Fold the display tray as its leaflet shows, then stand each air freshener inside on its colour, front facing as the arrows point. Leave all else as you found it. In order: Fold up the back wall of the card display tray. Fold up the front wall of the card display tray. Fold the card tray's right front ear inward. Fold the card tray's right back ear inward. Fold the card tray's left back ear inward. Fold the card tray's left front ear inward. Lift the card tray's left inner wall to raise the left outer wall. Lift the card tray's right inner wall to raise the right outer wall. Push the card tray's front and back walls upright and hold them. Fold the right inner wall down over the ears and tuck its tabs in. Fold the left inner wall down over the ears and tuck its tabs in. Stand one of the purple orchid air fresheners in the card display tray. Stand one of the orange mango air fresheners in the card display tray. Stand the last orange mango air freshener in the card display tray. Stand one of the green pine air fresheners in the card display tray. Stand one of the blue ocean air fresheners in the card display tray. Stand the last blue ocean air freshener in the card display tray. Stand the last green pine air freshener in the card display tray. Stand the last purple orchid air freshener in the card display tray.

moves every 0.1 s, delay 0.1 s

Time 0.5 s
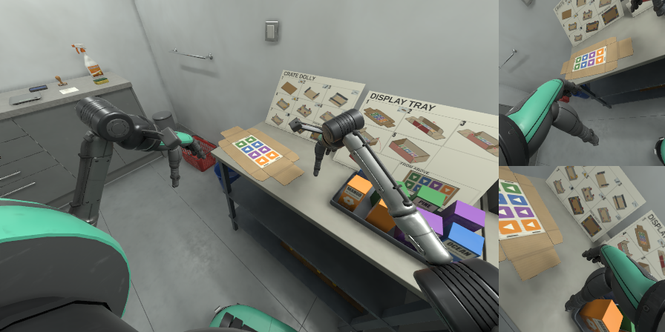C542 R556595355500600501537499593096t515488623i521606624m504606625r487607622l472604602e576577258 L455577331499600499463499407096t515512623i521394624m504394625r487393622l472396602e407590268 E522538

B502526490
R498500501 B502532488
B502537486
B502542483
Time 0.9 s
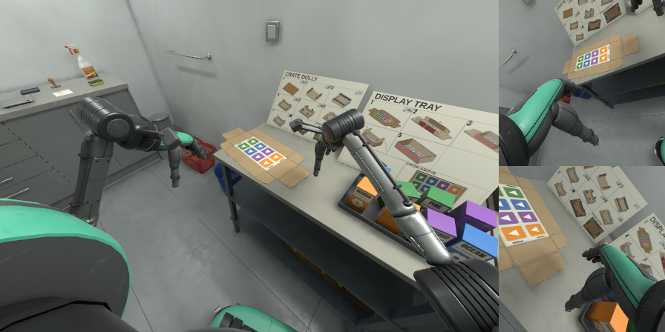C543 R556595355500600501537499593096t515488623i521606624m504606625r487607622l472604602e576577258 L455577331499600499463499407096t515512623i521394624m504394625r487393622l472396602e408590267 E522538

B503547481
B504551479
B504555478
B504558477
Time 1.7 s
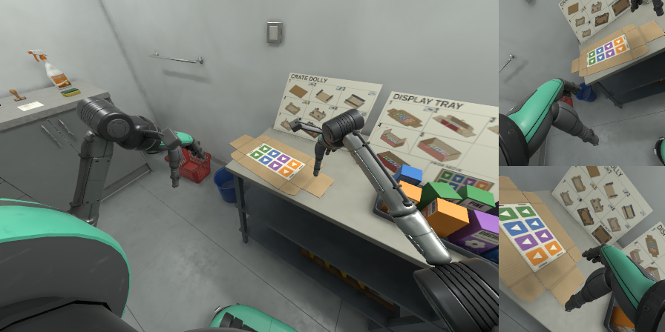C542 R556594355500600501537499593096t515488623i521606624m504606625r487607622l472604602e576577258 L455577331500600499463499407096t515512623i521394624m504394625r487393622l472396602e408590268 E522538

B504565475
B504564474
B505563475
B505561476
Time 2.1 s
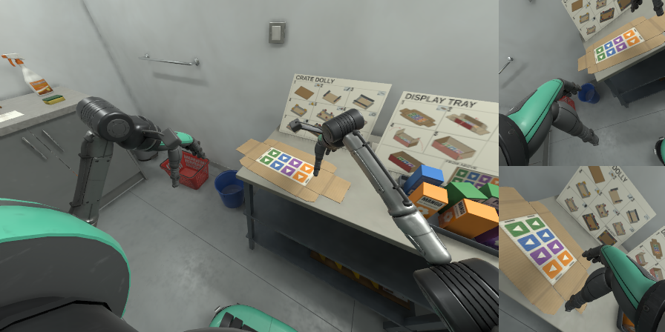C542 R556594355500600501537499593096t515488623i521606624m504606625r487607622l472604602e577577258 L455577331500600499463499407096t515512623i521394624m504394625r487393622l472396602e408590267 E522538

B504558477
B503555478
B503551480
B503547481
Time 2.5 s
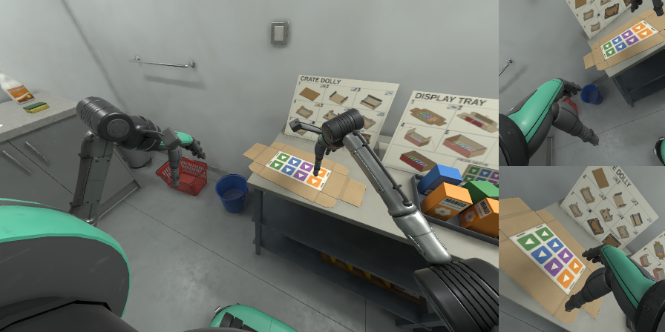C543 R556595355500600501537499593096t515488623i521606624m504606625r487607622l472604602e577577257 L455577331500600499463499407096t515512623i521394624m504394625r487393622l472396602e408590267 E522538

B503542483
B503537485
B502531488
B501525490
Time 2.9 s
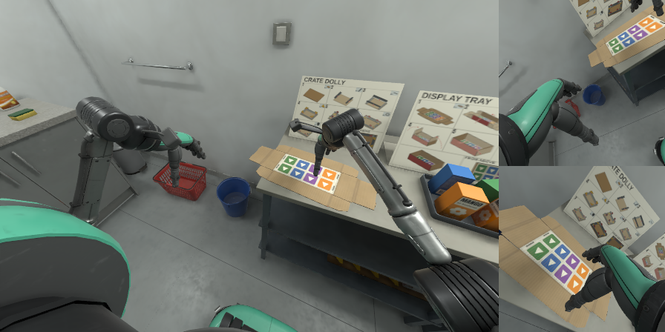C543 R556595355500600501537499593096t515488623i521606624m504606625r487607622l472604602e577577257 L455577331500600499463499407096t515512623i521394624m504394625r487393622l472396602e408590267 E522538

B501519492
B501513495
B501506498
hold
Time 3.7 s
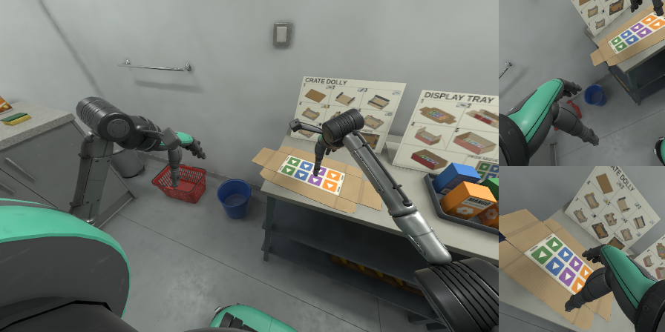C542 R556595355500600501537499593096t515488623i521606624m504606625r487607622l472604602e577577258 L455577331500600499463499407096t515512623i521394624m504394625r487393622l472396602e408590267 E522538

hold
hold
hold
R500501500 L500501500
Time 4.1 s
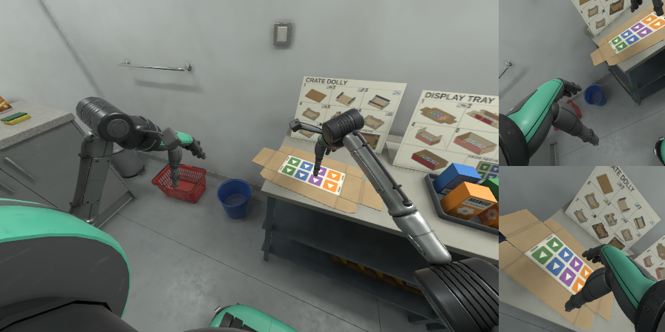C543 R556595355500600501537499593096t515488623i521606624m504606625r487607622l472604602e577577258 L455577331500600499463499407096t515512623i521394624m504394625r487393622l472396602e408590267 E522538

R500508500e493513500 L500507500e497505500
R500518500e488527501 L500517501499500500500e495513501
R499527500499500500500e487537501 L500527502e493518501
R500527501e488537502 L501533504498500501500e495522500
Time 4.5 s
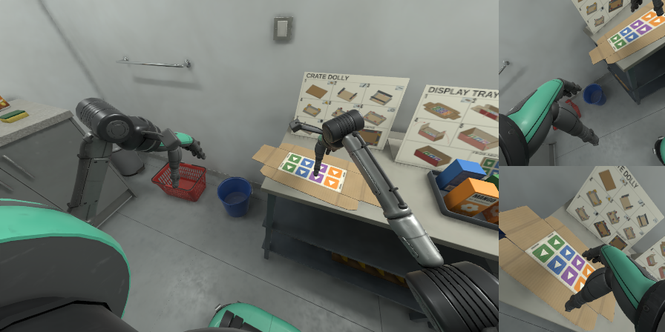C544 R555596353500600500537500593096t515488623i521606624m504606625r487607622l472604602e572580256 L455578329499600498463498407096t515512623i521394624m504394625r487393622l472396602e405589265 E522538

R500526500e488536502 L502536504497500501500e498524499
R500519500e489533503 L501532503497500501500e501524502
R499510499e489528505 L501521501498500501500e501521507
R499501499501500500500e491516504 L500508500e500511507
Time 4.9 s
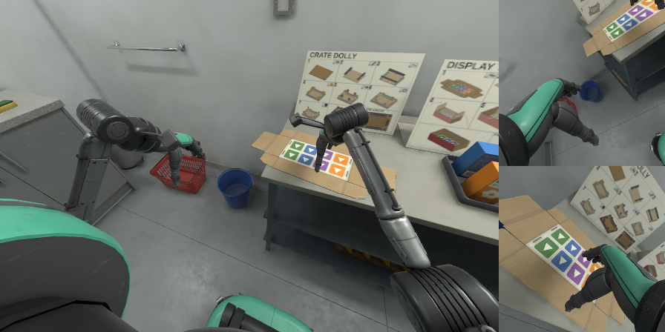C546 R553593349500600500537500593096t515488623i521606624m504606625r487607622l472604602e566583253 L453580326498600494463494407096t515512623i521394624m504394625r487393622l472396602e403587261 E522538

Re494505501
hold
hold
hold
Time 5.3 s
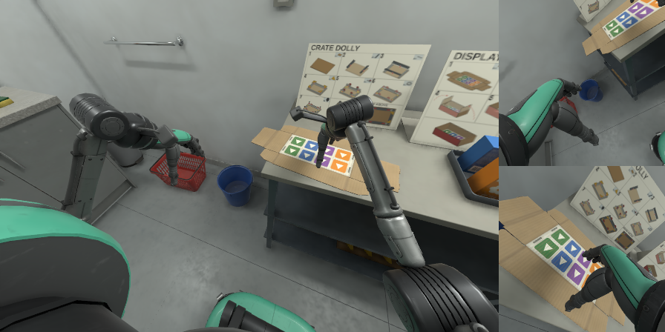C546 R553591349500600501537499593096t515488623i521606624m504606625r487607622l472604602e564583253 L453579325498600494463494407096t515512623i521394624m504394625r487393622l472396602e403587261 E522538

E496500
E477500
E448500
E424501
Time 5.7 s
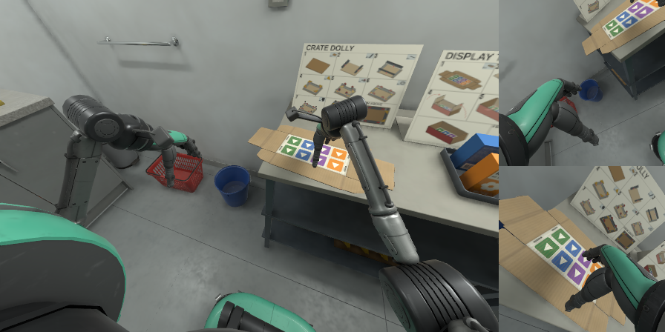C546 R544592352500600501531499595096t515488623i521606624m504606625r487607622l472604602e562583257 L446579322498600494470494405096t515512623i521394624m504394625r487393622l472396602e401587254 E518538

L500500500 E417501
E435501
hold
hold
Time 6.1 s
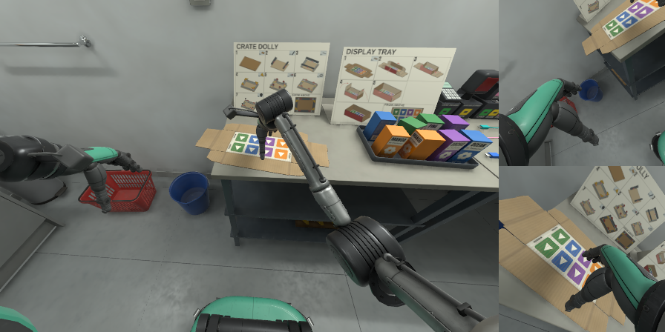C547 R506591359500600501502499600096t515488623i521606624m504606625r487607622l472604602e550583273 L421579302500600494498494400096t515512623i521394624m504394625r487393622l472396602e397587224 E501538

hold
hold
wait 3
L501500500
L503499502500501500500
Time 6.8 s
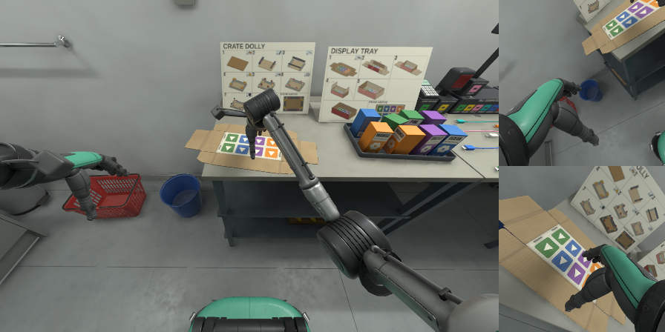C547 R503591359500600501500499600096t515488623i521606624m504606625r487607622l472604602e549583274 L419579301500600494500494400096t515512623i521394624m504394625r487393622l472396602e397587222 E500538

L506497505501503499500
L510495508502504499500
L515493511502505499500
L519490513502507498500
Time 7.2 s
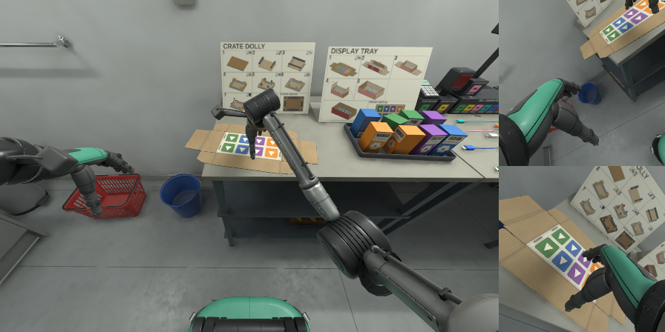C547 R503591359500600501500499600096t515488623i521606624m504606625r487607622l472604602e550583274 L423577304501600496495496400096t515512623i521394624m504394625r487393622l472396602e396585227 E500538

L522489515502509498500
L525487516503510498500
L528486516503510499500e494488527
L529485516502511500500e493484529
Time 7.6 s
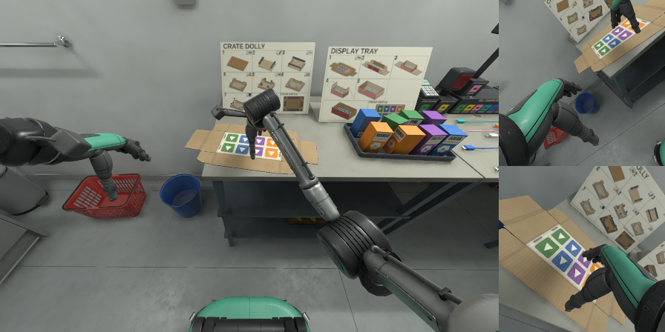C547 R503591359500600501500499600096t515488623i521606624m504606625r487607622l472604602e549583274 L433572311502600499481499402096t515512623i521394624m504394625r487393622l472396602e394582237 E500538

L529485515502511500500e493480529
L528484514502511500500e493478528
L527485512501510501500e492475528
L524486512500509502500e492471526
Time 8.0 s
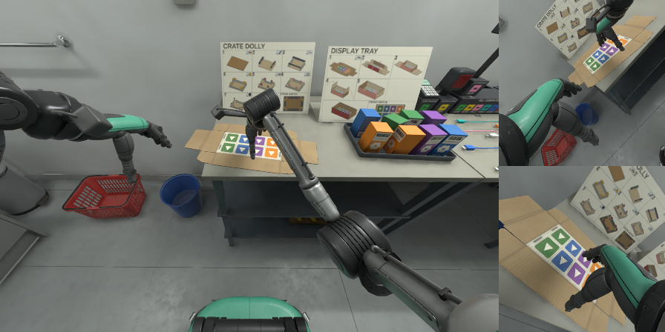C547 R503591359500600501500499600096t515488623i521606624m504606625r487607622l472604602e549583274 L445565317501600500467500406096t515512623i521394624m504394625r487393622l472396602e390572249 E500538

L520487511499507503500e492468523
L515488510499505504500e491466519
L510490509499504504500e491465515
L505491509498502504500e490464511
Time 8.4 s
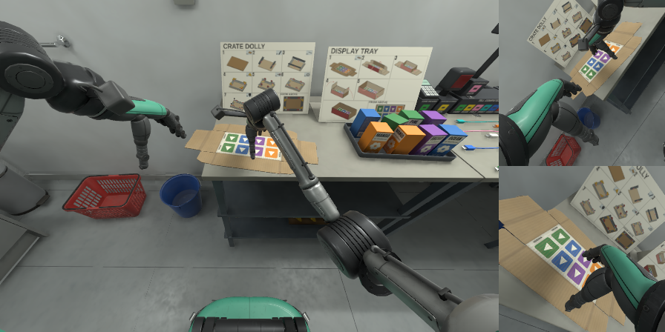C547 R503591359500600501500499600096t515488623i521606624m504606625r487607622l472604602e549583274 L451561321495600498459496409096t515512623i521394624m504394625r487393622l472396602e387558258 E500538

L500491509498499504500e491464507
L495492509498497503500e491465503
L490492509497496502500e491466499
L486493509497494502500e491468496
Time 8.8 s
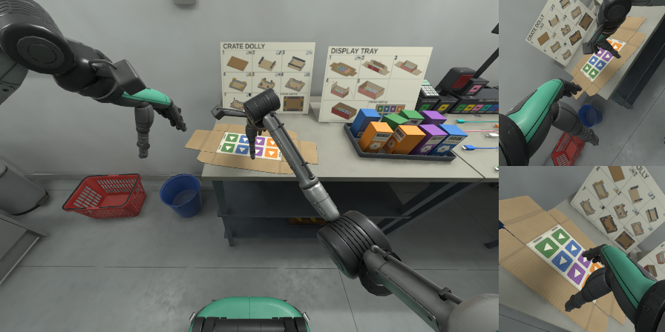C547 R503591359500600501500499600096t515488623i521606624m504606625r487607622l472604602e549583274 L449557325490599494462490408096t515512623i521394624m504394625r487393622l472396602e383544260 E500538

L483491509498493501500e492470493
L480492507498492500500e492475490
L479492507498491499500e493478489
L479492506498491499500e493481488
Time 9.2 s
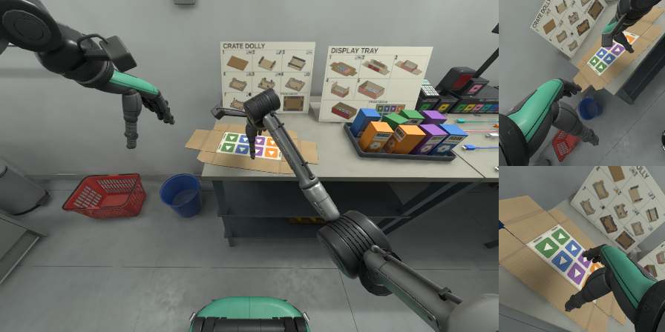C547 R503591359500600501500499600096t515488623i521606624m504606625r487607622l472604602e549583274 L441554328490599489473487405096t515512623i521394624m504394625r487393622l472396602e380533257 E500538

L480492505499492498500e494483488
L481493504499492498500e494487488
L483494503499493498500e496491491
L485494503500494498500e497492492
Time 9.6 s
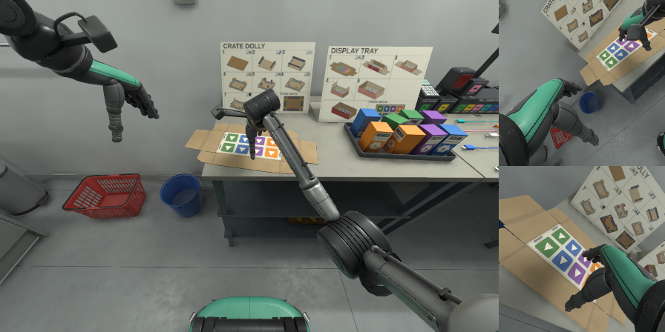C547 R503591359500600501500499600096t515488623i521606624m504606625r487607622l472604602e549583274 L434551330495599487483486402096t515512623i521394624m504394625r487393622l472396602e378527252 E500538

L487496502500494498500e497493492
L490496501500495498500e498495494
L494497500e499498497
L497499500500499499500e500499499
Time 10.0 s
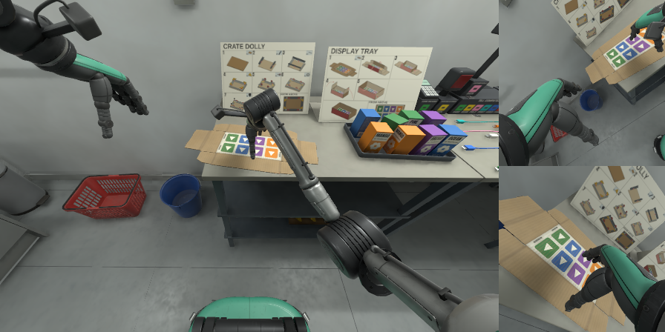C547 R503591359500600501500499600096t515488623i521606624m504606625r487607622l472604602e549583275 L430550330498599486489486402096t515512623i521394624m504394625r487393622l472396602e377525250 E500538

hold
L500499500
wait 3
Li499500500m500510500r500504501
Li497500500m500534493r500524499l501512505
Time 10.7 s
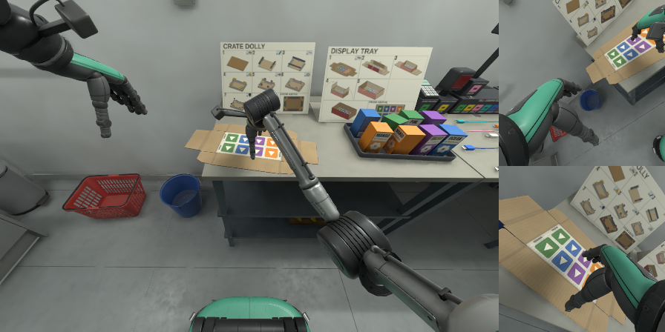C547 R503591359500600501500499600096t515488623i521606624m504606625r487607622l472604602e549583274 L429550330499599486490486401096t515512623i521394624m504396625r487394622l472396602e377525249 E500538

Li495500500m501555471r501558481l505543504
Li495500500m502549457r502559455l507563480
Lm502527462r502538451l505550456
Lm501508480l503522458
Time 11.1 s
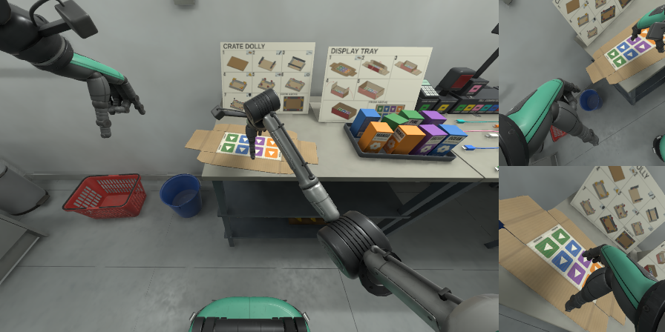C547 R503591359500600501500499600096t515488623i521606624m504606625r487607622l472604602e549583274 L429550330499599486490486401072t515512623i515395624m506455585r489459582l478460585e377525249 E500538

Lm500502492r501501489
Lm500500495l500498493
Lm500500496r501500498l500499496
Rm500499500 Lr500499495
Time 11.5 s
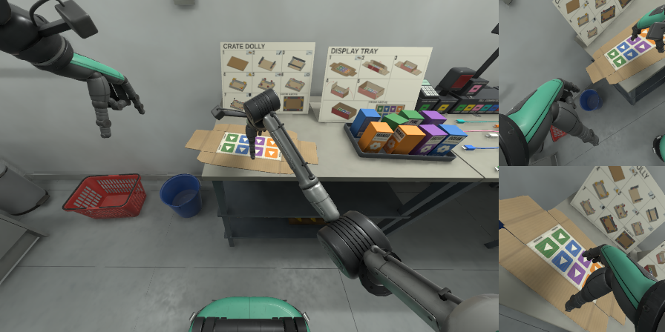C547 R503591359500600501500499600096t515488623i521606624m504606625r487607622l472604602e549583274 L429550330499599486490486401072t515512623i515395624m506456575r490460570l478461562e377525249 E500538

Ri498500500m500485500r500492501l500499501
Ri496500500m500453485r500462496l502480507
Ri495500500m501445465r502437471l505448498
Rm502458453r502447450l507438471
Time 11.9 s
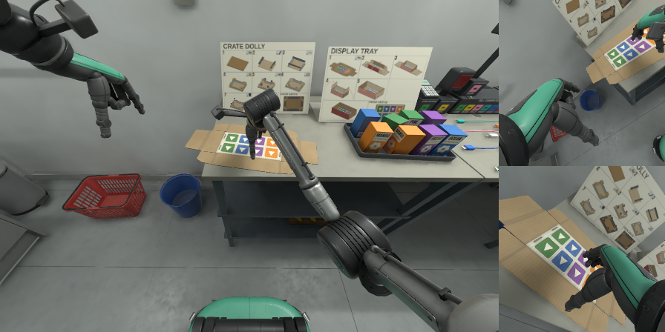C547 R503591359500600501500499600081t515488623i517606624m504561610r487566616l474580609e549583274 L429550330499599486490486401072t515512623i515395624m506457575r490459566l478461560e377525249 E500538

Ri498500500m502482464r502474451l505459452
Rr501495473l502486462
Rl500500482
hold
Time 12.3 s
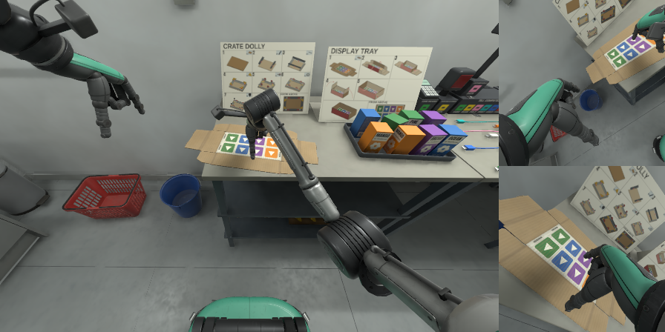C547 R503591359500600501500499600072t515488623i516605624m506543575r490540568l478538562e549583274 L429550330499599486490486401072t515512623i515395624m506457575r490459566l478461560e377525249 E500538

Rr500500498
R509499503499499500500t500504501i500496501r500501499e510497504 L503502507t500496501i500510502
R531496509497498500500t500510501i500491501e533489512 L510510526t500490502
R552494516496497499500t500509502i500491502m500500499r500500499l501501499e553480517 L517517543t500493502i500510502m500500499l500500499
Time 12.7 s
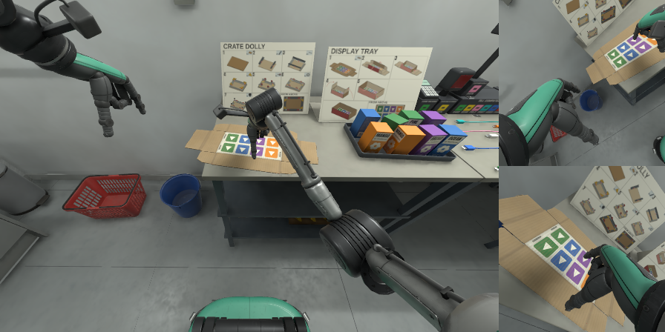C547 R508591361500600499499501600065t515492624i516601625m506543575r490540566l478538560e555581277 L431551335499599486490486401063t515508624i515402625m506457575r490459566l478461560e379525254 E500538

R561493519495497500500t500502500i500497500m500501500e554477514 L522520551t500499500i500501500
R561494519495497500500t500503501i500496501e541481507 L522521551t500499500i500501500
R559496517495497501500t500513501i500487501m500500498r500501498l500500498 L520521549t500489501i500510501m500500499r500500499l501500499
R556501516495497500500t500501500i499500500m500499500r500500501l500499500 L518523547t499500500i500499500m500500501r500501500l501500500
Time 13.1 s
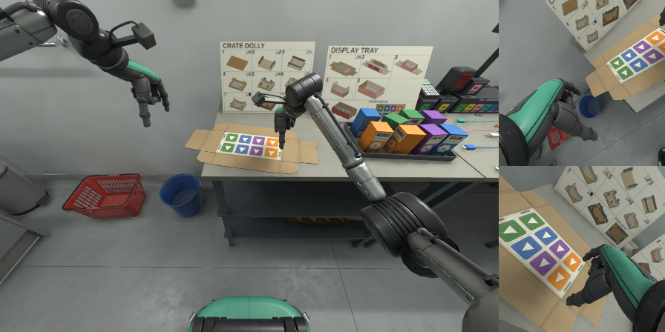C547 R532589368501600492494508600054t515500625i516592626m506544574r490540565l479539559e573573280 L439560355499599485490485402056t515503625i515407626m506457574r490459566l479461559e389526270 E500538

R551509515496497500500t500505500i500495500m500500499r500500499l500500499 L518526546t499500500i500499500m500500501
R544515513497498500500t500494499i500507499m500500501r500500501l500500501 L517530543t500494500i500505500m500500499r500500499l500500499e531506528
R537518510498499500500 L515532538t500500499i500498499m500499500r500500501l500500501
R528515508499499500500r500500501 L513532533501500500500t500497500i500503500m500500499r500499500l500499500
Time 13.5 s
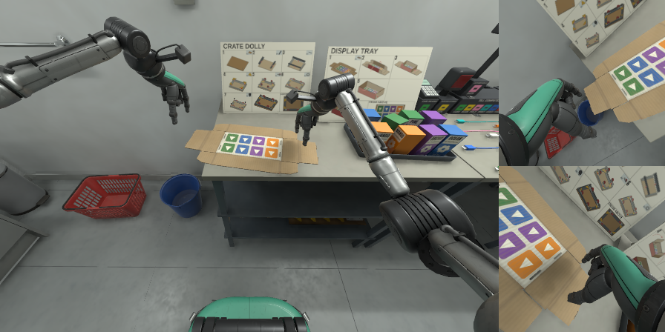C547 R551594373501599487491513599054t515499625i515594626m506543574r490540565l479539559e579571280 L446572373499599485490485402049t515497625i515411626m506456573r490460565l479461559e402529282 E500538

R519510505499499499500 L511535528t500505499i500493499m500500501r500500501l500500501
R509505503 L510537526
R503502501 L510538525
R501500500500500500500 L510536524
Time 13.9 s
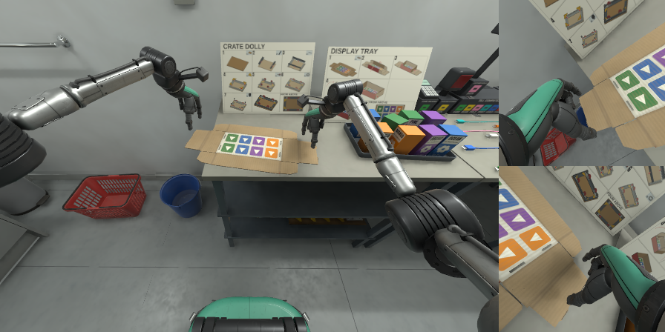C547 R557597375502599486490514599057t515498625i515596626m506543574r490540566l479539559e580570280 L450587384499599485489485402056t515502624i515404625m506456574r490460566l479461560e415535289 E500538

L508532521
L506526516
L504517510
L502509506
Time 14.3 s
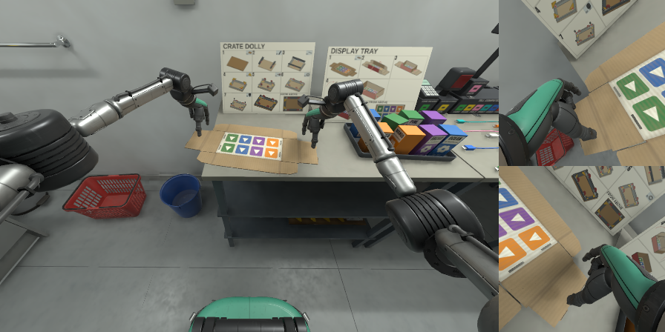C547 R557597375502599486490514598057t515498625i515596626m506543574r490540566l479539559e580570280 L453598391499599485489485402057t515502624i515404625m506456574r490460566l479461560e427540293 E500538

hold
hold
hold
hold
hold
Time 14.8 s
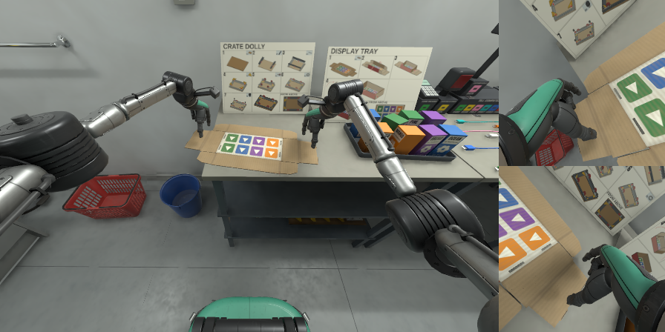C547 R557597375502599486490514598057t515498625i515596626m506543574r490540566l479539559e580570280 L453599391499599486490486402057t515502624i515404625m506456574r490460566l479461560e428540293 E500538

L500499500
hold
L500499500
L500499500
hold
R500500499 L500500500
R499507499 L499505500500501500500
R499515499 L499511500
R498517499 L499513500
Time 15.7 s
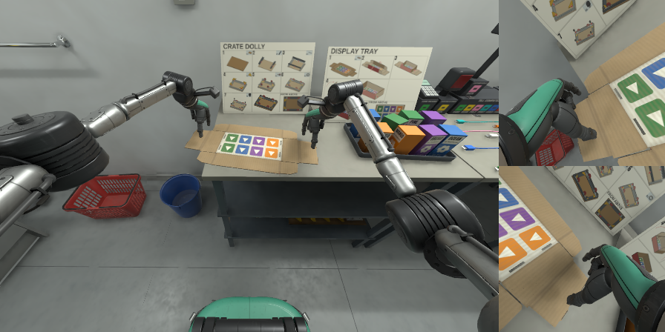C547 R557599375502599486490514598057t515498625i515596626m506543574r490540566l479539559e580571279 L453600392498599486489486402057t515502624i515404625m506456574r490460566l479461560e429541293 E500538

R499514499 L499509500
R499510499 L500507499
R500512498 L500506499
R500512499 L501505500
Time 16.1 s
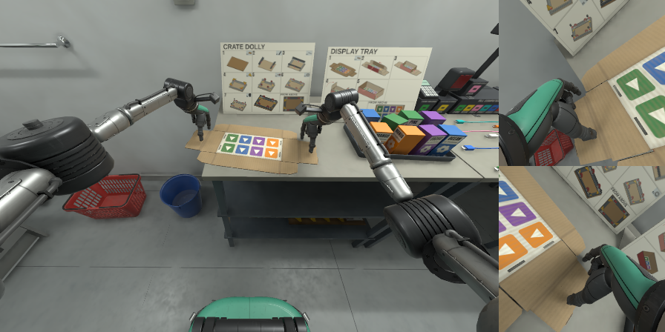C547 R556603375501599488490512599057t515498625i514595625m506543574r490540566l479539559e580573279 L453604392499599486489486402057t515502624i515404625m506456574r490460566l479461560e430543294 E500538

Ri501501500
hold
L500501502
Ri502503500
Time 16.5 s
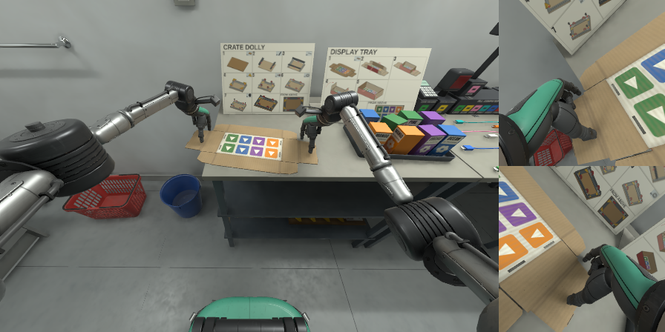C547 R556603376501599490490510599056t515498625i514594625m506543574r490540566l479539559e580574278 L453605392499599486489486402057t515502624i515404625m506456574r490460566l479461560e429543294 E500538

hold
L500501503
Ri502504500 L501502504
hold
hold
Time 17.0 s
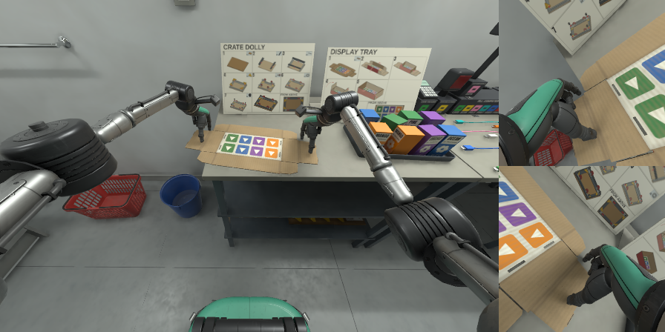C547 R556603375501599490490510599056t515498625i514594626m506543574r490540566l479539559e580574278 L453605392499599486489486402057t515502624i515404625m506456574r490460566l479461560e431543294 E500538

hold
R499506495i503505499 L499502497
R498501490 L497502491e475497494
R496500488i503503499 L493502477
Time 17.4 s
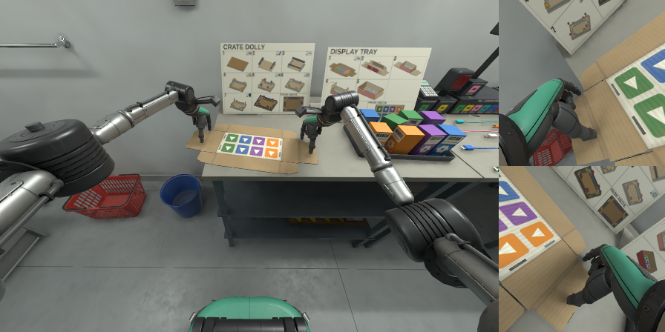C547 R556602373501599488490512599059t515498625i515600625m506543574r490540566l479539559e581574277 L452605390498599486489486402057t515502624i515404625m506456574r490460566l479461560e426543292 E500538

R494500486i502499500 L490500464
R492500484498500500500i501496501 L489500453
R492500481i500495501 L489500450
R492500477i500495501 L490500450
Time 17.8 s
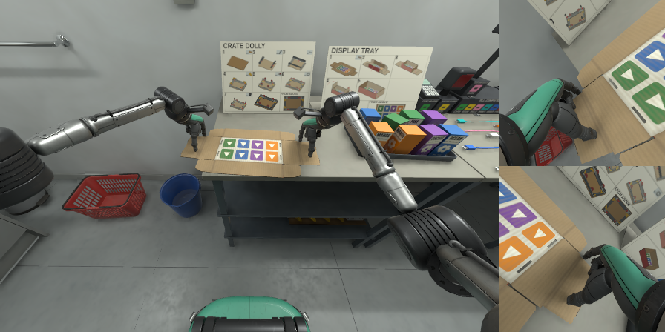C547 R553602367501599487490513599059t515498625i517599625m506543574r490540566l479539559e583577274 L448605373498599487489487401057t515502624i515404625m506456574r490460566l479461560e404542282 E500538

R493501473i499496501 L491500451e463494471
R494501469i499496501 L493500456e470494474
R495501468 L494500463e477497477
R497501475i499496500 L496501475e486499485
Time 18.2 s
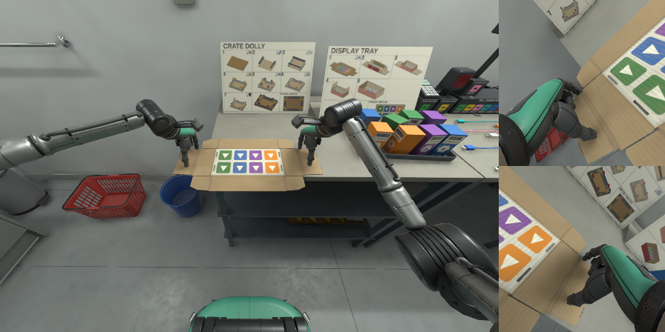C547 R550602355501599487490513599058t515498625i516597625m506543574r490540566l479539559e587582266 L445605355498599487489487401057t515502624i515404625m506456574r490460566l479461560e391540271 E500538

R498499486t500502500 L499498486t500503500i500498500
R497489499t500506499i500493497 L502487496
R492479509498499500500t500509494i500488488 L504477500500503500500
R478480519496497499500t500511487i501488484 L513480494500513499500
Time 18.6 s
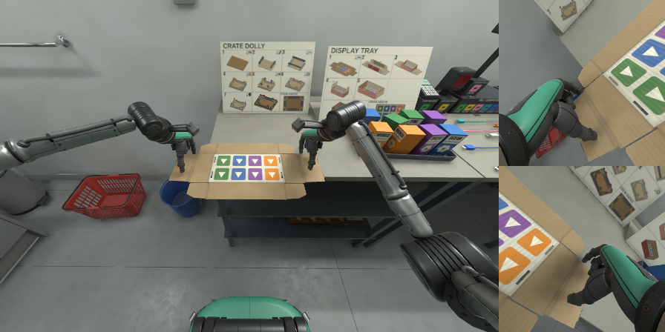C547 R549598353501599486490514598046t515504623i515586622m506543574r490540566l479539559e586581267 L446600351498599487488487402061t515505624i515402625m506456574r490460566l479461560e389538269 E500538

R464491525494495499500t500510485i500496492 L521490484501523499500
R456497528493495499500t500505490i500498494 L526497478501528498500
R454499529493495499500t500502499i500498498 L528499476502529497500
R454499529494495499500t500503501i501494496m500500498r500500499l500500499 L529500475502529497500e498499497
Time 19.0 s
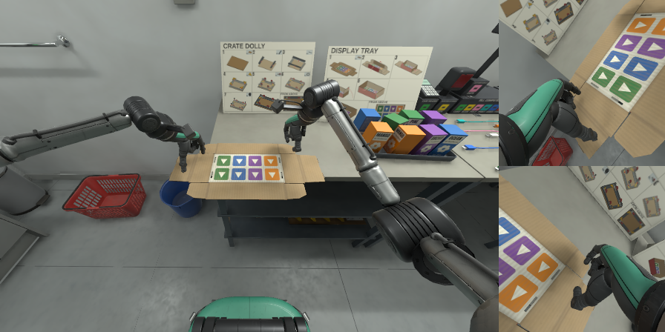C547 R532595363504597476484524596033t515513610i516579610m506543574r490540566l479539559e571572281 L456598344496599490453489412061t515505624i515402625m506456574r490460566l479461560e387538267 E500538

R456500528494495499500t500501498i500500499m500500501r500500501l501500500 L529501474501529498500
R461500525495495499500m500500501r500500501 L529500474501529498500
R467501521496496499500m500500501r500500501l500500501 L529501474501529498500
R476500515498497499500 L529500474502530498500
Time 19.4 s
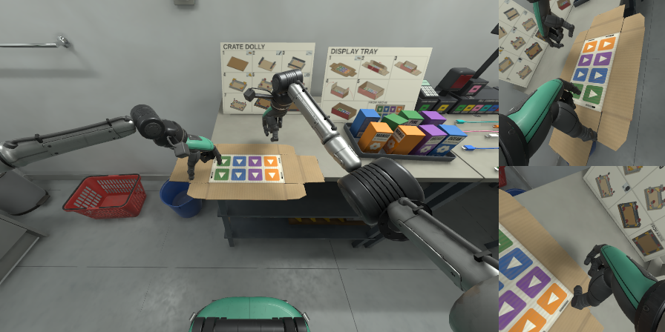C547 R516596373508594468478533592032t515514608i516579609m506543575r490540566l479539559e553557291 L468598334495600494421492439061t515505624i515402625m506456574r490460566l479461560e388539268 E500538

R486500509 L529499475502530498500
R495500504500500500500 L529500474501529498500
L529500475501528498500
L525500478501526498500e510503511
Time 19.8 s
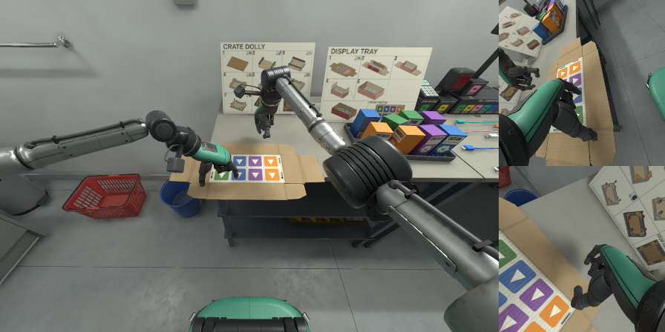C547 R513596376509594466477535591032t515514608i516579609m506543574r490540566l478539560e547551293 L480598323496600498403496476061t515505624i515402625m506456574r490460566l479461560e391542271 E500538

L520500481501522498500
L514500487500515498500
L508499492500509499500
L504500497
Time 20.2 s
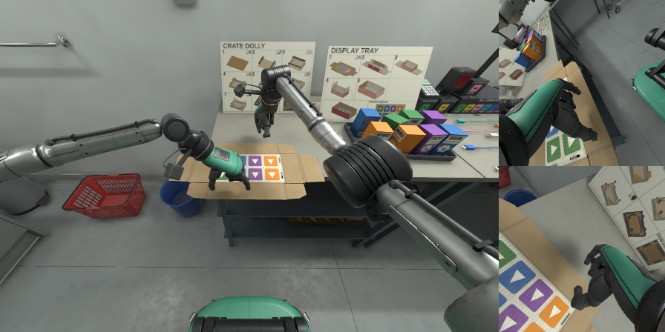C547 R512595376509594467477534591032t515514608i516579609m506543574r490540566l478539560e547551293 L486598318498600500400498500061t515505624i515402625m506456574r490460566l479461560e394543274 E500538

hold
hold
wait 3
L499499498
hold
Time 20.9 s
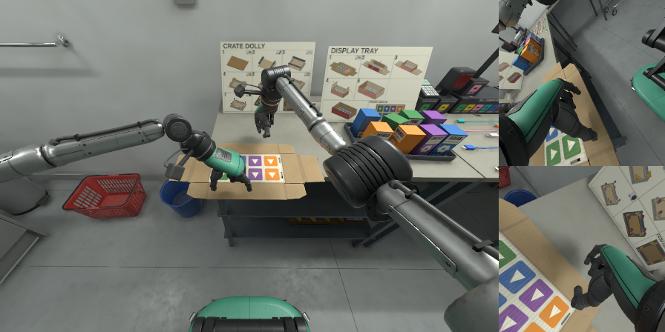C547 R513596376509594467477534591032t515514608i516579609m506543574r490540566l478539560e547551293 L487598317498600500400498500061t515505624i515402625m506456574r490460566l479461560e394543274 E500538

L500499498
hold
hold
R500505499e505501500 L501511500
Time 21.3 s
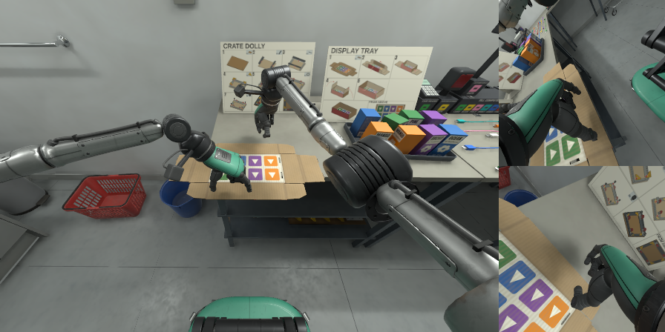C547 R513596376509594467477534591032t515514608i516579609m506543574r490540566l478539560e547551293 L487598317498600500400498500061t515505624i515402625m506456574r490460566l479461560e394543274 E500538

R500511498e507503500 L502521499
R501514498e506505499 L502521499
R501513498e504506498 L502513500
R501513498 L501509500
